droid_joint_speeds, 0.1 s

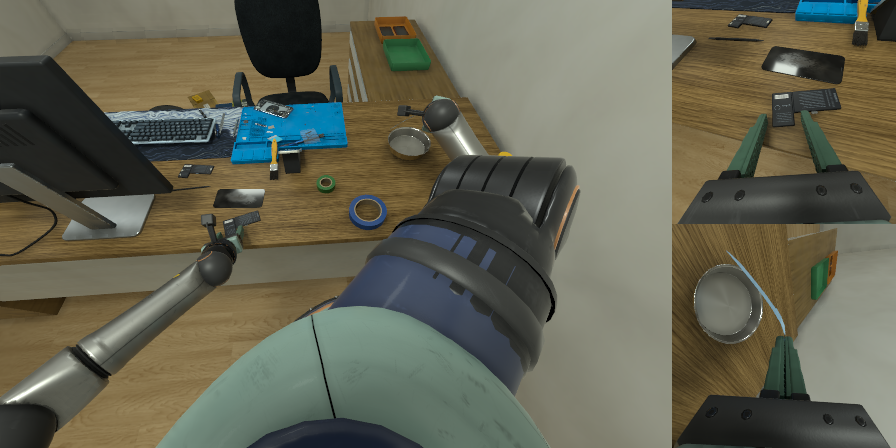R joints -29 37 47 110 7 -66 142, 281 -712 169, 34 -78 -53, 16 -50 85, 0. L joints 60 7 -103 79 10 -49 -98, 517 -87 14, 67 -35 -66, -46 -89 0, 49. Torso joints 345. Camera 84 -51 598, 33 -38 -86, -76 -65 0

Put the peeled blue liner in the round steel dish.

[0.15, 0.00, -0.12, -0.15, -0.43, -0.02, 0.18, 1.00, -0.01, -0.01, 0.00, -0.04, -0.01, 0.02, 0.00, 0.39, -0.003]
